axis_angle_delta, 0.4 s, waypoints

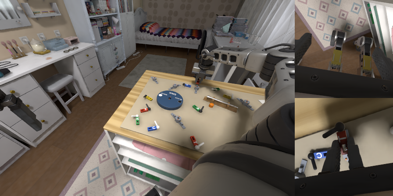R 422 -667 56, 16 -25 -96, -86 -52 -1, 14. L 378 142 228, 0 0 -100, 0 -100 0, 110. Base. Head -34 41. Camera 109 -48 442, 62 -43 -66, -57 -82 0

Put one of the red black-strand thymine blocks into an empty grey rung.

right position: -0.1 -0.7 -1.7; rotation: -0.93 0.35 0.03 0.5; gripper: 1.0
left position: 0.0 0.0 0.0
base: 0.0 0.0 0.0
head: 0.1 0.0
